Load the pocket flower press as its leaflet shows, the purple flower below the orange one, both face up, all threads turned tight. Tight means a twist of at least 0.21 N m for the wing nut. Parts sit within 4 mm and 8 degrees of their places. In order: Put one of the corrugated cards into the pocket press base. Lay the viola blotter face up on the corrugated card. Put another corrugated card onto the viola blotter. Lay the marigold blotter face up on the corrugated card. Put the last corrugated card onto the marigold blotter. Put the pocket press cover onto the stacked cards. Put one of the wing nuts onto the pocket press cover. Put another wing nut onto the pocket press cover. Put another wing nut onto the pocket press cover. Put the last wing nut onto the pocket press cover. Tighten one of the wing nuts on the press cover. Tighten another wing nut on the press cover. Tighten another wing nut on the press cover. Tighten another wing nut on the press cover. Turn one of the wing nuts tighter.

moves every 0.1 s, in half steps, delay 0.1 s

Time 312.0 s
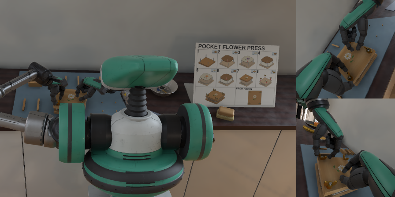C536 R461776613451587501429458556000t516537624i516558625m506544575r490540566l478539559e548788545 L438772602501600500461500408018t513477624i515430625m506457572r490460566l478460558e390720506

L499484504t502499500i500502500m500500502l501500501
Lt505496500
L499500502t505495500
Lt502497500l500501501
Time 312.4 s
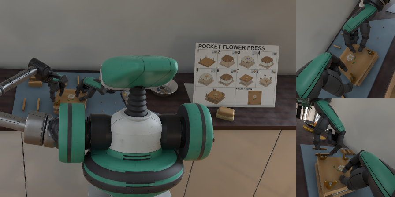C536 R461776613451587501429458556000t516537624i516558625m506544575r490540566l478539559e548788545 L438769602500600500461500408019t514477624i515431625m506457574r490460566l479460559e390719506

L499502504t501498500i500501500
Rt493482503 L498500516t500498500i500503500
L497498532t501493498i501508498m500500498r500499498l500500498
L499498558500502500500t500499500i500502500m499500500r500499500l501500500
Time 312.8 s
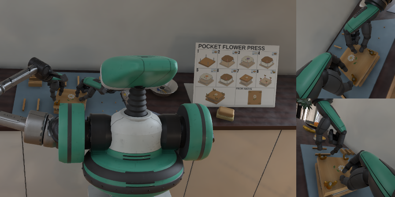C536 R461776613451587502429458556000t516537624i516558625m506544575r490540566l478539559e548788545 L438768604500600500461500408014t515474624i515433625m506457574r490460566l478461559e390719507

L500504577i499498501m500500501e519470565
L500506585500502500500i499496501m500500501r500500501l500500501e523470575
L498504582500502500500e526478571
L498504568500502500500
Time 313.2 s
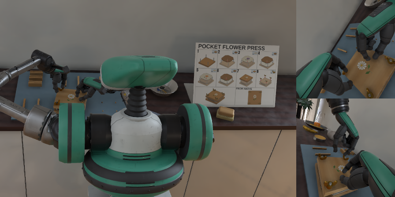C536 R461776613451587501429458556000t516537624i516558625m506544575r490540566l478539559e548788545 L438769622501600499460499409014t515474624i515432626m506457574r490459566l479461559e395712524

L499504548
Rt493481502 L499502527
hold
hold
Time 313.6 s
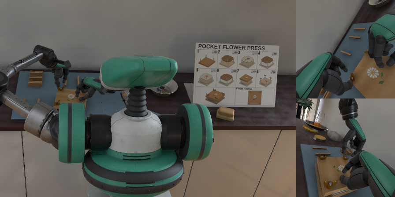C536 R461776613451587501429459556000t516537624i516558625m506544575r490540566l478539559e548788545 L438769628500600499459499409014t515474624i515432625m506457574r490459566l478461559e398711530

Rt493481503
L499504502t500497500i500503500
R501522502 L499516498t500496499i500504499
L497526495t501487497i502512497m500500498r500500498l501500499
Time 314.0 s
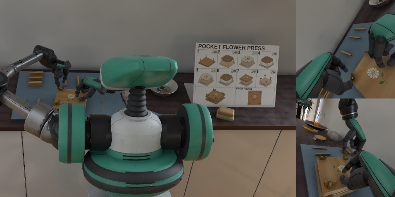C536 R461776613451587501429458556000t516537624i516558625m506544575r490540566l478539559e548788545 L438769628500600499459500409012t515472624i515434626m506457574r490459566l478461559e398711530

L499530498t500499500i500502500m500499500r500501500l501500500
L498526501500504500500t501495499i501506499m500500499r500500499l500500499
L500518500500516500500t501488496i502512496m500500497r500500497l500500497
Rt493480503 L499508502500528500500t502477491i504523490
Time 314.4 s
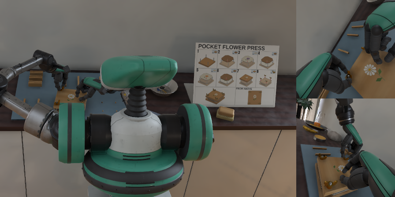C536 R461776613451587502429458556000t516537624i516558625m506544575r490540566l478539559e548788545 L438775628500600500457500410002t516466623i516440624m506456573r490460565l479461558e397713529

L499504502498534499500i504521490m500500497r500500497
L499504502498536499500t502483493i503520491m500500497r500500497l501499498
L498504501498536499500t503483493m500500497l501499498e506508514
L498506501499536498500m500500497r500500497l500499498
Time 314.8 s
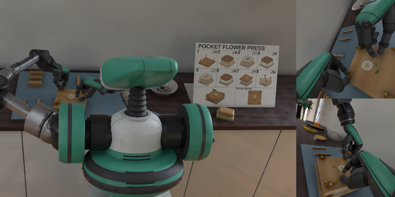C536 R461776613450587502429458556000t516537624i516558625m506544575r490540566l478539559e548788545 L438774628500600500436500423000t516459621i517445623m506456568r490460561l479460555e398716531

Rt493479502 L498506501501536498500m500500497l500500498
L499506504500536500500t501485493i503517492m500500497r500499497l500500498
L499506504498536501500t501486494i503515493m500500497l500499498
L499506502498536499500t501487495m500499498
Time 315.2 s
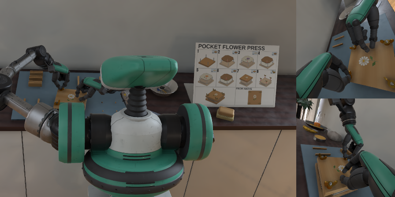C536 R461776613450587502429458556000t515537624i516558625m506544575r490540566l478539559e548788544 L438774628500600500416500445000t516458621i521446623m506456564r490459557l479459552e400719537

L500506500498536499500t501489496i498513494r499499499e517504529
Rt494479503 L499506504498536499500t502490496i500513494m500499499l500499499
L499508504498536501500t501492497i501511495r500499499
L499508504498532501500t500498499i501506497r500499500
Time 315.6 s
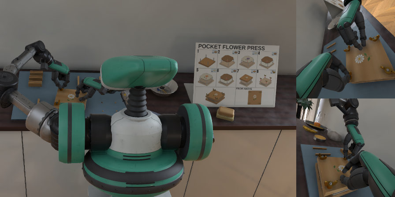C536 R461776613450587502429458556000t516537624i516558625m506544575r490540566l478539559e548788544 L438774628501600500406501467000t516456620i517447623m507455563r490458556l478458551e403719541

L498508501498520499500t500498499i501507497m500500501l500501501
L498508501500508500500t500496499
Rt493478502 Lt500495498i502509496
Lt500494498i502511496m500500501l501500500
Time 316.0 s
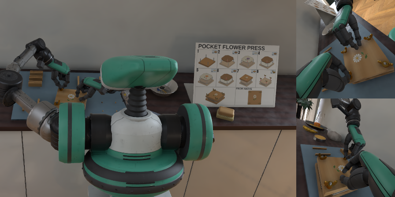C536 R461776613450587502429458556000t516537624i516558625m506544575r490540566l478539559e548788544 L438774628501600500402501479000t517456620i517446623m507455563r490457557l478459552e406720545

Rt493478503 L498508501498502501500t500493497i502512495
L498508501498514501500t500492497
L498508501498528499500t500491496i502514494
L499508502498534499500t498511504i499495502m500501510r500502509l500502508
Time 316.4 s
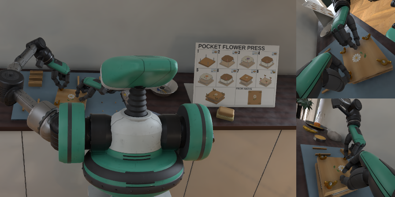C536 R461776613450587502429458556000t516537624i516558625m506544575r490540566l478539559e548788544 L438774628501600500401501486000t517456620i517446623m507455564r490457557l478459551e407721546

L499508502498536499500t499506503i500497501
L497508503498536501500t499497500i501507498m500500505r500501504l500501504e536500535
L497508503499536502500t500491497i502514494m500500497r500500497l501499498
L497508503499536502500m500500497r500500497
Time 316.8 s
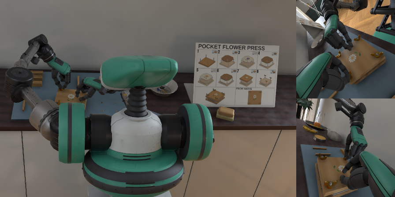C536 R461776613450587502429458556000t515537624i516558625m506544575r490540566l478539559e548788544 L438774628501600500401501512000t517456621i516444624m507456572r490459564l478461558e413722553

L497508503498532501500i502512496m500500497r500500497l501499498
L498508501498520501500t499494498i502510496m500500497r500500497l500500498
Ll500500498
L498508501t498498500i501506498m500500497r500499497l500500498
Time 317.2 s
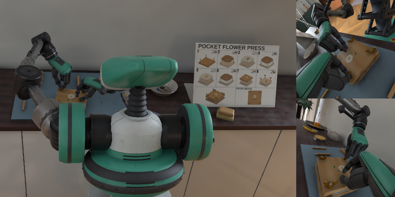C536 R461776613450587502429458556000t516537624i516558625m506544575r490540566l478539559e548788545 L438774628501600500405501531000t518456621i516445624m507456568r490459560l479460555e419722558

Rt494477502 Lt498500501i500504499m500500497l500499498
L497508503498502499500t499500500i501505498m500500497r500499498l500499498
L497508503498516499500t497510503i499497501m499500509r500501508l501502507
L497508503499522502500t497512503
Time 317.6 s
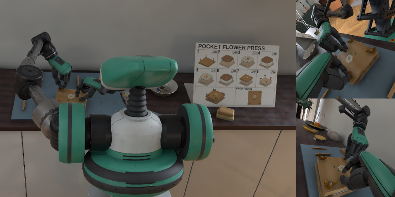C536 R461776613450587502429458556000t516537623i516558625m506544575r490540566l478539559e548788545 L438774628501600500407502536000t518456621i516444624m507457567r490459559l479460554e422723560

Lt496513504
Lt495514504m500500502l500500501
L499502504500500500500t495515504
L499502504t494514503
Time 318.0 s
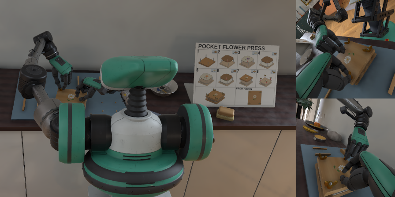C536 R461776613450587502429458556000t515537623i516558625m506544575r490540566l478539559e548788545 L438774628501600500409501541000t517463624i516441625m506456574r490460566l479461560e423723561

Rt494478503 Li500501500
L499502502t498501500
Lt501494499
Rt493479503 Lt503494499i500499500
L498504499500492500500t502500499i499493500
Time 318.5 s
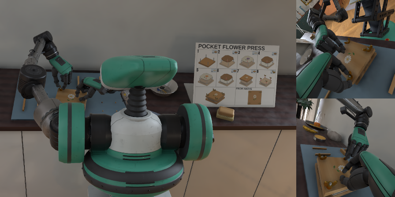C536 R461776613450587502429458556000t516536623i516558625m506544575r490540566l478539559e548788545 L438774628501600500409501541007t513472626i516442625m506456574r490460566l479461559e423723560

Rt493480503 L498504499499480502500t502497498i500498500
L498502499499470502500t500502499i499495500
L498500499500466500500t500500499i500499500
Rt494480503 L498494501501474498500t500507500i500493500
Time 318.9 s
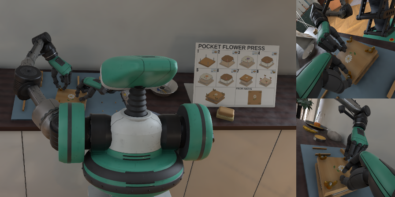C536 R461776613450587502429458556000t516537624i516558625m506544575r490540566l478539559e548788545 L438774627500600500404500529006t515468624i516438625m506456574r490460566l479461559e418722557

Rt494481503 L499484502i500494500
L499476502500498500500
L499472504
L499480504
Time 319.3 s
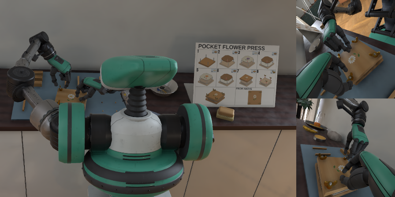C536 R461776613451587502429458556000t516537624i516558625m506544575r490540566l478539559e548788545 L438771627500600500402500517015t515475624i516432625m506456574r490460566l479461559e414721554

L499494502
hold
hold
L499498502500494500500i500501500
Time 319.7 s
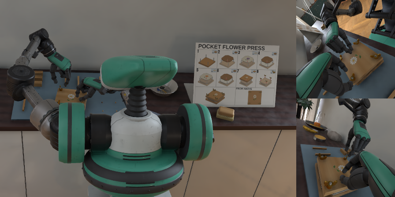C536 R461776613451587502429458556000t516537624i516558625m506544575r490540566l478539559e548788545 L438768627500600500402500517016t515475624i515431625m506456574r490460566l479461559e415720554

L499494502500486500500t500497500i500503500m500500499e487490488
Rt493480503 L498496501499476498500t500493499i500507499m500500497r500500498l500499498
L499500502499468498500t500499500i500501500m500499500r500500501l500499500
Rt493480503 L499502502501464496500i500497500m500500501r500500501l500500501
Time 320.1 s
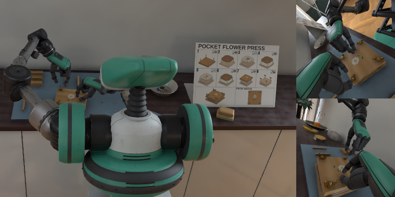C536 R461776613451587502429458556000t516537624i516558625m506544575r490540566l478539559e548788545 L438767627501600499400501504010t515471624i516436625m506456572r490460565l479461558e412719551

L499502502501464496500t500503501
L498504501499464498500i499498500
L498504501499462498500e475490464
L499504502501462496500
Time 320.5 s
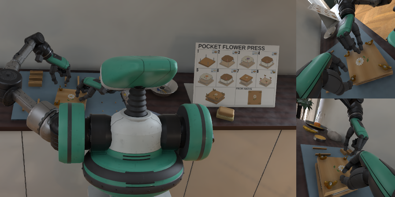C536 R461776613451587502429458556000t516537624i516558625m506544575r490540566l478539559e548788545 L438767627503600499403502477014t515474624i515432625m506456574r490460566l479461560e406719545

L499502502501462496500
Rt493480502 L498504501501462498500
L499502502501462498500
L499502502499464496500
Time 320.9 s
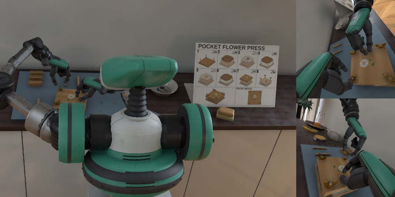C536 R461776613451587501429458556000t516537624i516558625m506544575r490540566l478539559e548788545 L438767627505600500413504450015t515474625i515432625m506456574r490460566l479461560e401718537

Rt493479503 L499502502499464496500
L499502502499462498500
L499502502501462498500
L499502502501462498500e491486479
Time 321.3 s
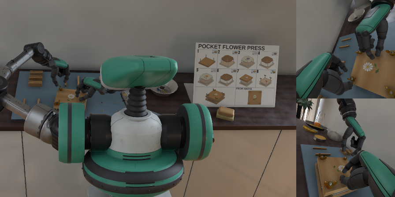C536 R461776613450587502429458556000t516537624i516558625m506544575r490540566l478539559e548788545 L438767627507600501431506428015t515474625i515432625m506456574r490460566l479461560e397717531

L498504501499462498500
L499502502501464498500
L499502502501464498500
L499502502499462498500
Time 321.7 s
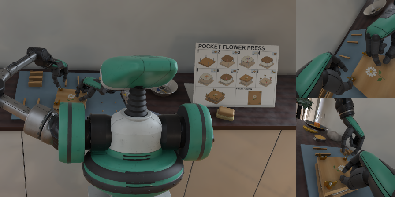C536 R461776613450587502429458556000t516537624i516558625m506544575r490540566l478539559e548788545 L438767627508600503453507412015t515474625i515432625m506456574r490460566l479461560e396715527

L499502502499462498500
L499502502501462498500
L499502502501462498500e499486496
Rt494478502 L499502502499462498500
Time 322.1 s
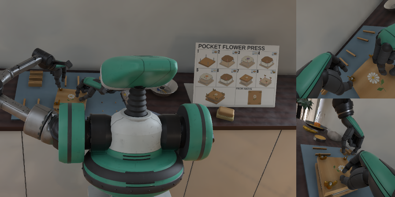C536 R461776613450587502429458556000t516537624i516558625m506544575r490540566l478539559e548788545 L438768627509599505480507402015t515474625i515432625m506456574r490460566l479461560e395714524

L499500502499462498500
L499502502499462498500
Rt494479503 L499502504501462496500
L499502502501462498500e508488510
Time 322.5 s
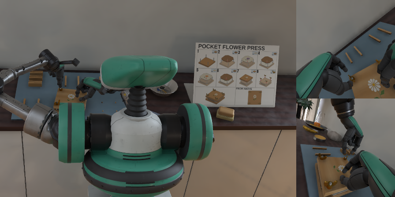C536 R461776613451587502429458556000t516536623i516558625m506544575r490540566l478539559e548788544 L438768627510599507508506401015t515474625i515432625m506456574r490460566l479461560e396711525

L499502502499462498500
L501500502499462498500
L499502502499462498500
L499502502499462498500
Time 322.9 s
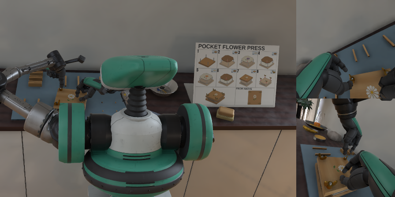C536 R461776613451587502429458556000t516537624i516558625m506544575r490540566l478539559e548788544 L438768627509599509536505407015t515474625i515432625m506456574r490460566l479461560e397709527

L499502502499462498500
Rt494480503 L499502502501462498500e518484526
L499502502501462498500
L499502502499464498500
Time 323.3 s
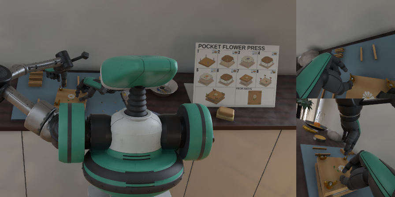C536 R461776613451587502429458556000t516536624i516558625m506544575r490540566l478539559e548788544 L438768627509599512561504421015t515474625i515432625m506456574r490460566l479461560e400707532

L499502502499464498500
L499502504499462498500
L499502502499462498500
L499502502498464499500e524488527
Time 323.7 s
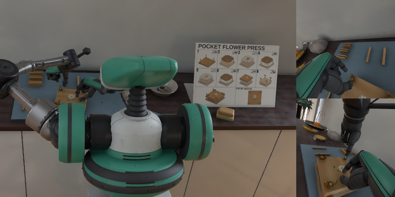C536 R461776613451587502429458556000t515537624i516558625m506544575r490540566l478539559e548788544 L438768627508599513583501444015t515474625i515432625m506456574r490460566l479461560e405706539

Rt494480503 L499502502498466499500
L499502504499472498500
L499502502501480498500
L499502502500490500500
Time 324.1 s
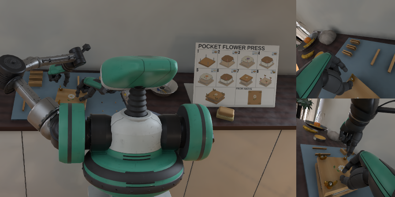C536 R461776613451587502429458556000t515537624i516558625m506544575r490540566l478539559e548789545 L438768627506599514592500461015t515474625i515432625m506456574r490460566l479461560e408704543

hold
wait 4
L498502501
Rt495479502 L496502501
hold
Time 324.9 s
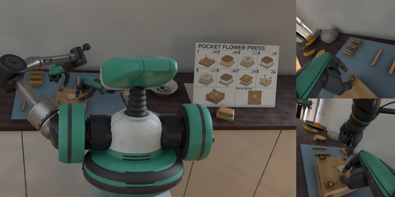C536 R461776613451587502429458556000t515537624i516558625m506544575r490540566l478539559e548788545 L438768627505599514593500463015t515474625i515432625m506456574r490460566l479461560e409704544

hold
hold
L501512504500496500500t500496500i500502500
L503522505500492500500t500496499
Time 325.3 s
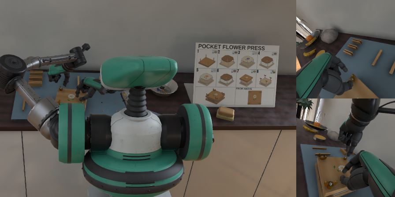C536 R461776613451587502429458556000t515537623i516558625m506544575r490540566l478539559e548788545 L438768627505599514593500464014t515474625i515432625m506456574r490460566l479461560e409704544

L503526503500490500500t501488497i502511497m500500498r500500498l500500498
L503526503500492500500t500498500i500504500m500500501r499500500l501500500
L501526502t500495499i500505499m500500499r500500499l500500499
L499522502498500499500t499504501i499496501m500500501r500500501l500500501e505500505
